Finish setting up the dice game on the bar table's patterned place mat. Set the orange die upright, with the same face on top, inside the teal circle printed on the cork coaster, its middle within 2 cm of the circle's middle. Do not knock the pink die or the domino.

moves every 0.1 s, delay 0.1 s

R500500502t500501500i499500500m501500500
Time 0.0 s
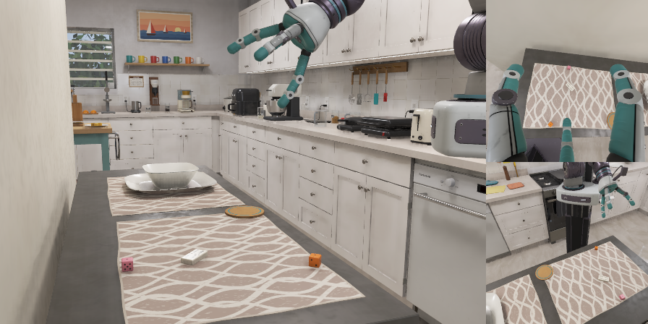C509 R504492426425565484500523597119t500431623i559534623m441534623e581410443

R504505502t500512500i490494500m510494500
R509513502501499499500
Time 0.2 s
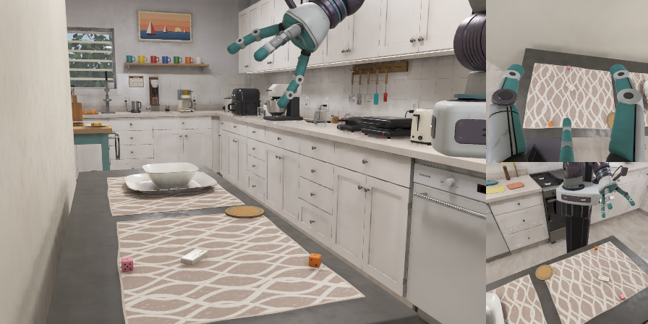C509 R504492426425565484500523597119t500433623i558534623m442534623e580410442

R515525503503498496500t500510499i491495499m509495499
R519535504504497492500t500506499i491495499m509495499
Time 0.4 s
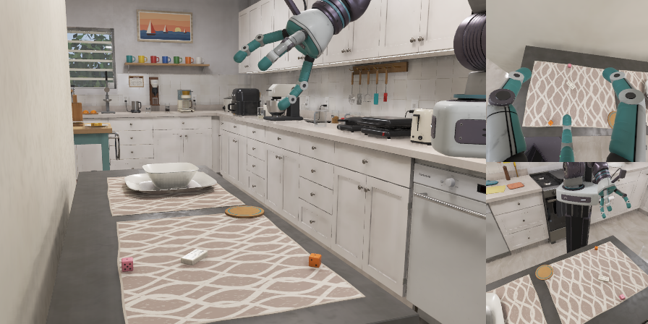C509 R507497426427567484499522598099t500443623i549528623m451528623e578411442

R521542504506496487500t500506500i490494500m510494500
R522547504507495482500t500505500i489494500m511494500
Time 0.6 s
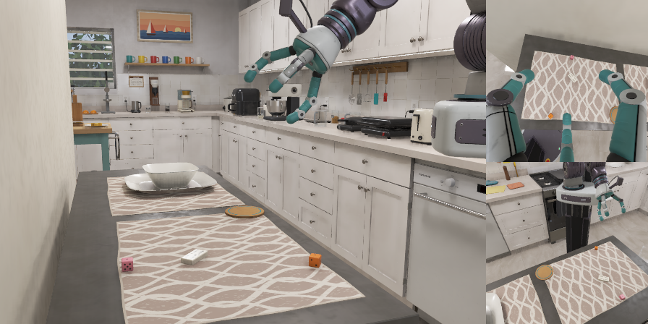C509 R510504426431571485498519598091t500446623i545526623m455526623e576412441

R522550504507495479500t500506500i489494500m511494500
R522551503507495478500t500507500i490494500m510494500
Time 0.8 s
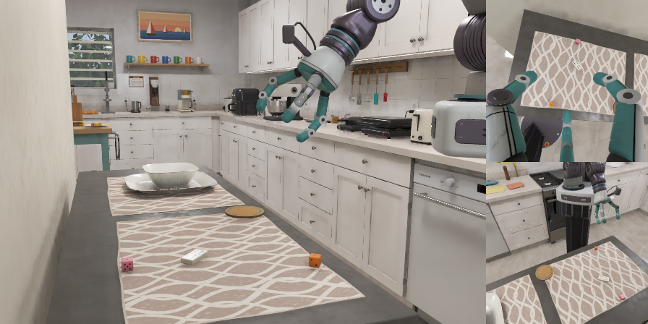C509 R515514427442580487497514599079t500450623i538522623m462522623e571415440

R521551503507495481500t500508500i490494500m510494500
R519552504506495484500t500509500i496498500m504498500
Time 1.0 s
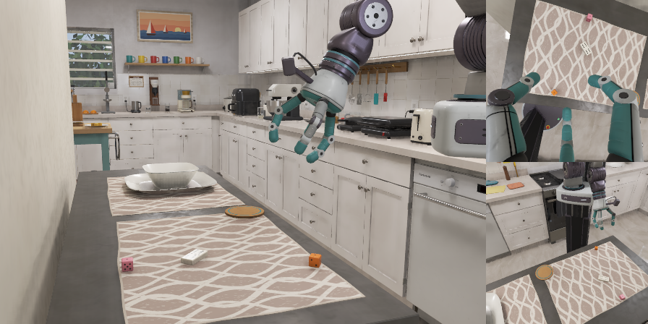C509 R520528427458590490495508600064t500455623i531518623m469518623e561422437

R518553504504495490500t500509500i496497500m504497500
R518553503503495496500t500512500i496498500m504498500
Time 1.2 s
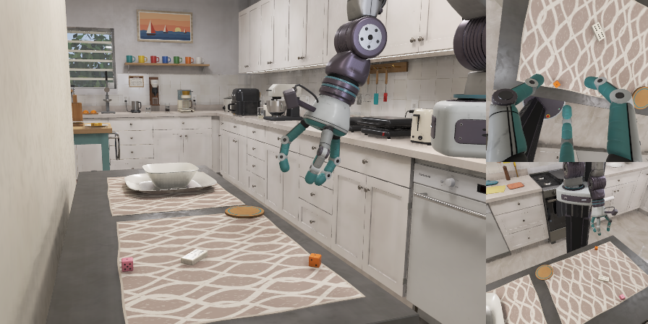C509 R524539428466594492492505600057t500461623i529517623m471517623e553430435

R516549503502495499500t500504500i493496499m507496499
R512543502501496500500t500513497i480488493m520488493
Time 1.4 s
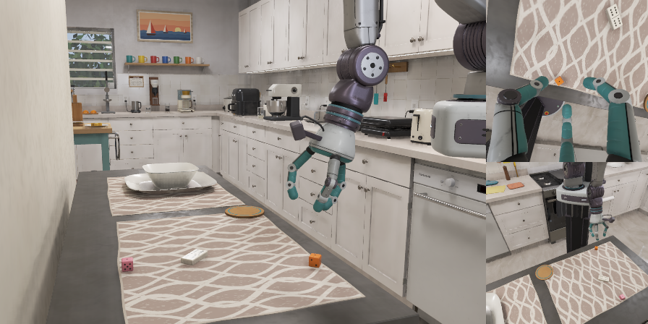C509 R526547428467594492489504599050t500466623i527516623m473516623e549435434

R507534502501497500500t500505499i494497499m506497499
R504524501t500515496i488493495m512493495
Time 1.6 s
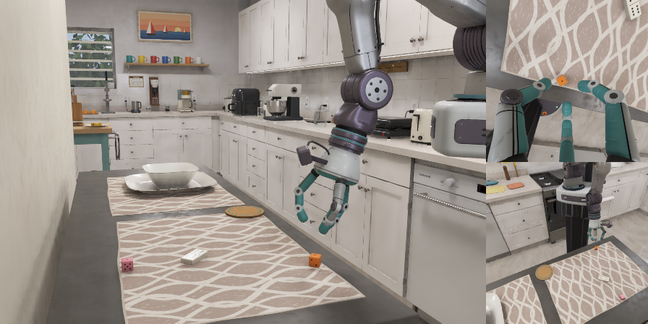C509 R528557428467594492486503599028t500473622i515509620m485509620e542447432

R502514501t500497501i510506503m490506503
R501506501t500495502
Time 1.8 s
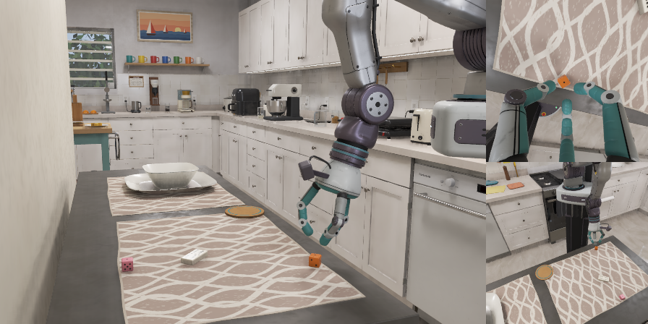C509 R529561428467594492485503599024t500478621i515509620m485509620e540451432

R500502502
hold
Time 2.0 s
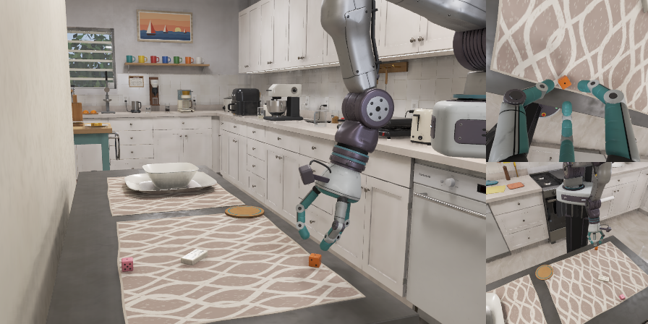C509 R529561428467594492485503599042t500471623i524514623m476514623e540452432

hold
hold
hold
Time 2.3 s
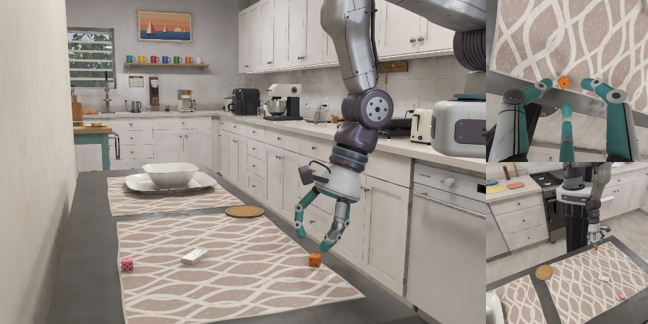C509 R529561429467594492485503599045t500471623i525515623m475515623e540452432

hold
R501499502
hold
R501499502
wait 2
R501500502t500501500i499499500m501499500
R500502501t500505499i494497499m506497499
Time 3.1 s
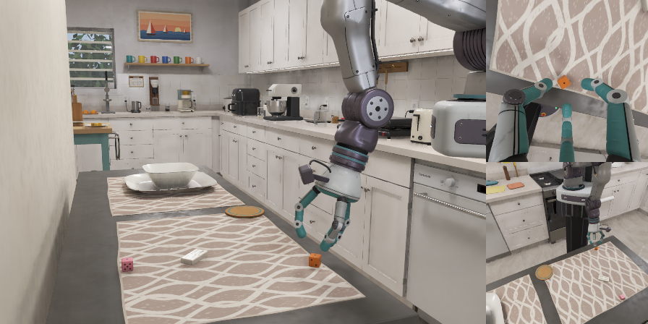C509 R529561429467594492485503599045t500471623i525515623m475515623e540451432

R499504500t500501500i499500500m501500500
R499505500500499501500t500504499i495497499m505497499
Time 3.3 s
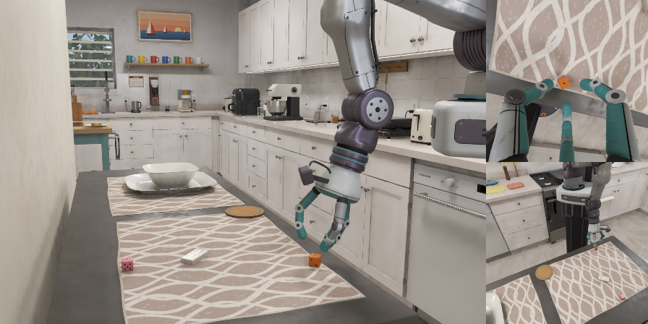C509 R528562428467594492485503599039t500473623i522513623m478513623e540452432

R499506500t500501500i499500500m501500500
R499505500t500504499i495497499m505497499
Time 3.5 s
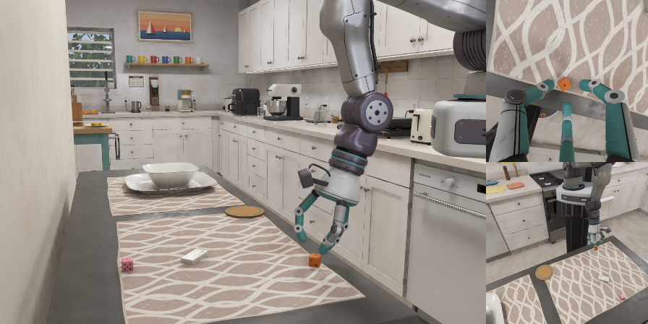C509 R528563428467594492484503599036t500475622i521512622m479512622e539454431

R498505500t500500501i501501501m499501501
R499505500t500500501i499500500m501500500
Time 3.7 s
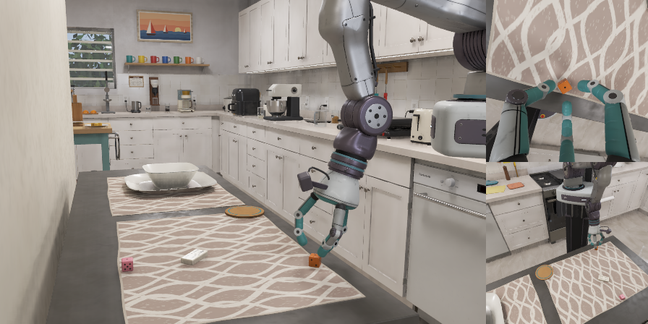C509 R528564428467594492484503599033t500476622i520511622m480511622e539454431

R500505500t500504499i495497498m505497498
R500505500t500502500i498499500m502499500
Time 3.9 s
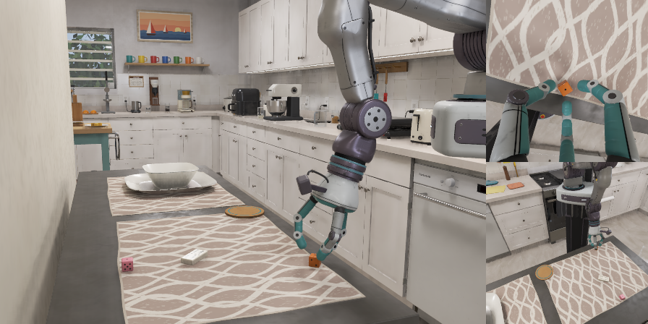C509 R527566428467594492484503599032t500476623i519511622m481511622e538456431

R500505501t500502500i500500501m500500501
R500504501t500502500i499499500m501499500
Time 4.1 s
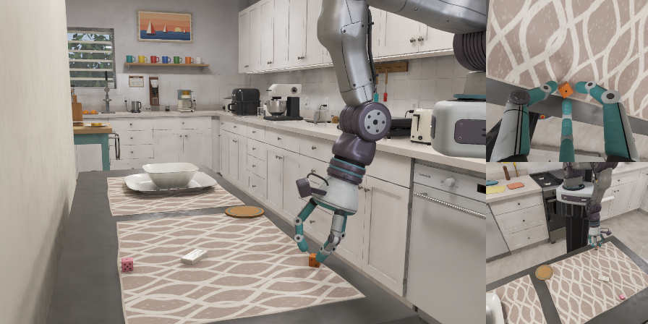C509 R527567427467594492484503599030t500478623i518511622m482511622e538457431

R501503502t500499501i501501501m499501501
R501502501t500500501
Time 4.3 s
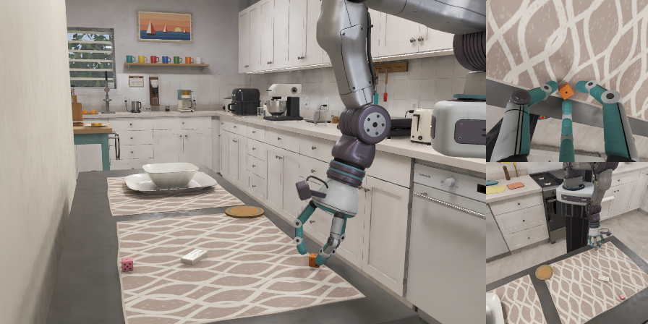C509 R527567427467594492484503599028t500479623i518510622m482510622e538458430

R501502501
R500502501
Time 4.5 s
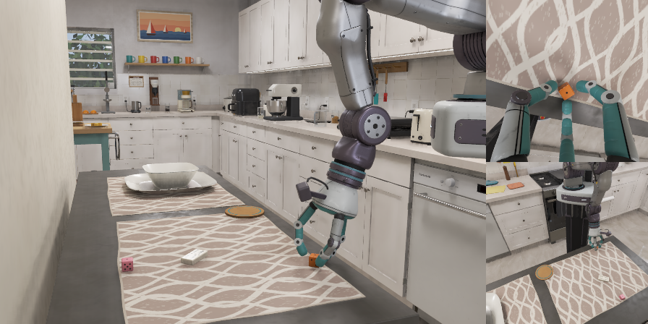C509 R527568427467594492484503599030t500478624i519511623m481511623e538458430

R500502502
R501502502t500500499
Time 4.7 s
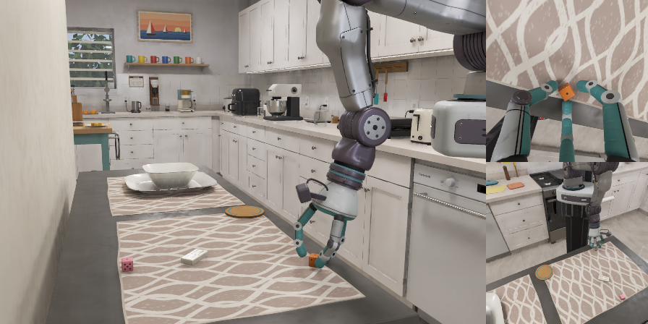C509 R527568427467594492484503599030t500478624i519511623m481511623e538459430

R501499501
hold
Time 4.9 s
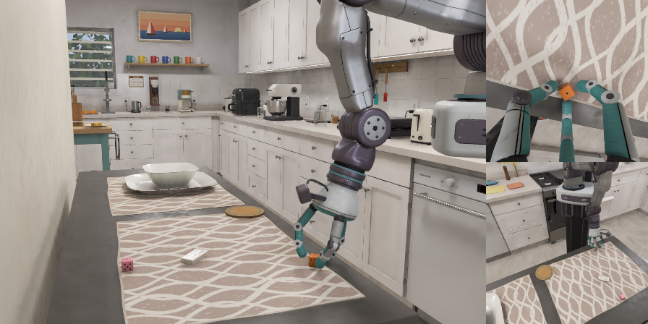C509 R527568427467594492484503599030t500478623i519511623m482511623e538459430

hold
hold
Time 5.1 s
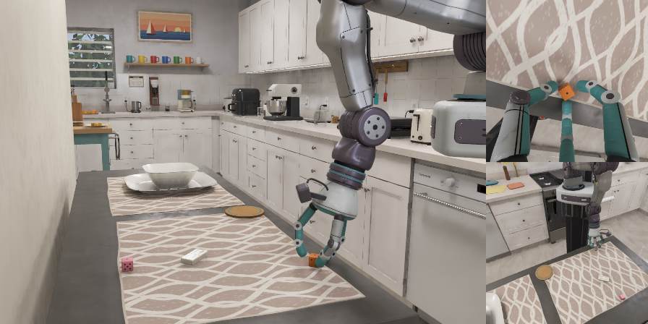C509 R527568427467594492484503599030t500478623i519511623m481511623e538459430

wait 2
Rt500502500i497498499m503498499
Rt500505498i492496497m507496497
Rt500501500i498499499m502499499
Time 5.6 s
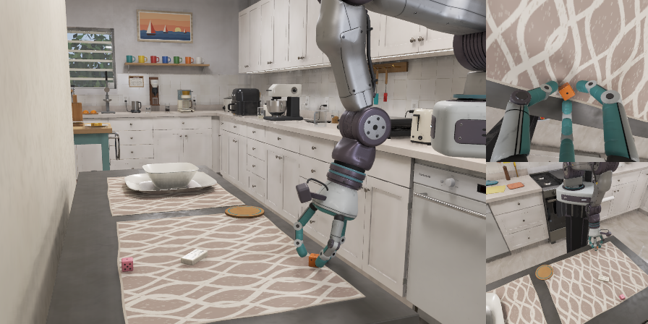C509 R527568427467594492484503599028t500479623i518510623m482510623e538459430

Rt500503499i495497498m504497498
Rt500499501i501500501m499501501
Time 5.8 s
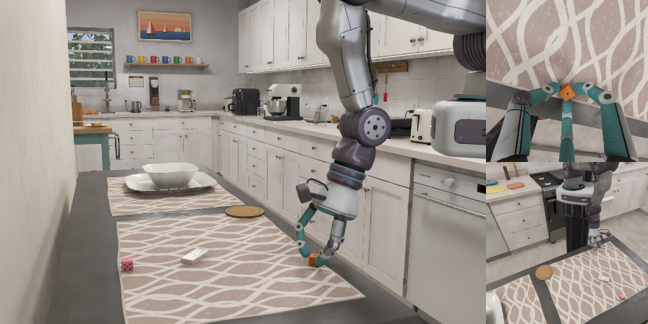C509 R527568427467594492484503599022t500481622i515509622m485509621e538459430

Rt500503499i496498499m504498499
hold
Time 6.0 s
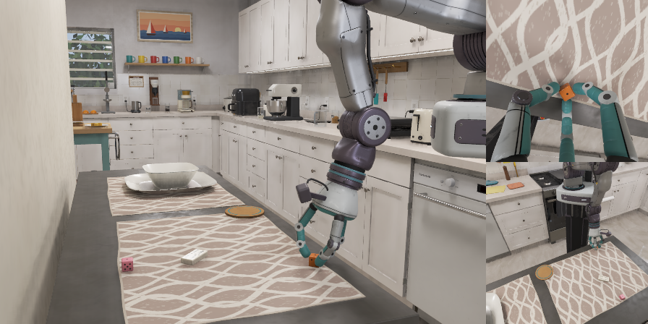C509 R527568427467594492484503599022t500481622i514508622m485509622e538459430

Rt500502500i498499500m502499500
Rm502499500
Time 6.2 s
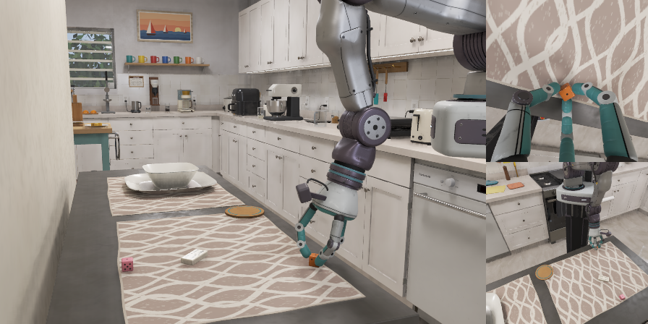C509 R527568427467594492484503599019t500482622i513508622m487508621e538459430

Rt500502499i498499499
R501498502t500503499i497498499m503498499
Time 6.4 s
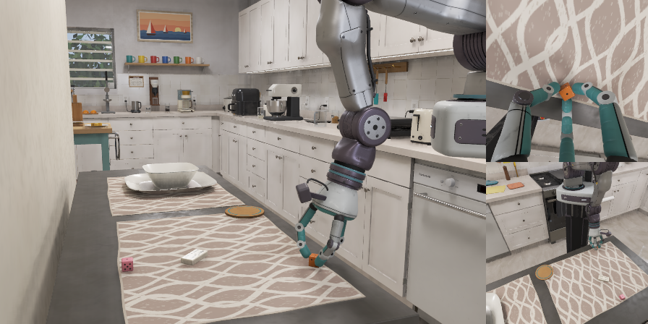C509 R527568427467594492484503599019t500482622i513508622m486508622e538459430

R501495502t500504499
R500491502
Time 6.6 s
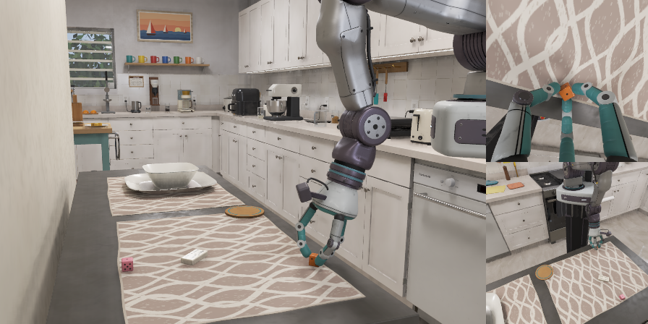C509 R527568427467594492484503599019t500482622i513507622m487508622e538459430

R499486503i497498499m504498499
R499484505500501500500m504497498
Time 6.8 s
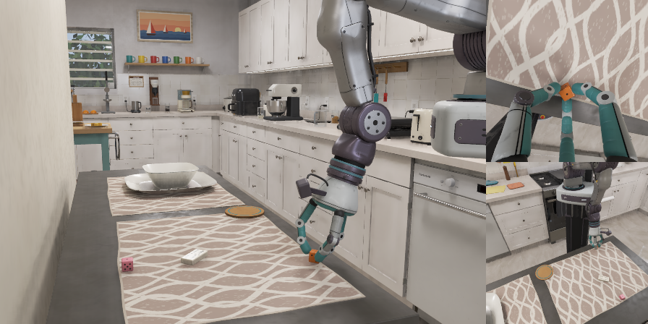C509 R527565428466594492484503599018t500483623i513507622m486508622e539455431

R499484507500502500500
R499489507500502500500
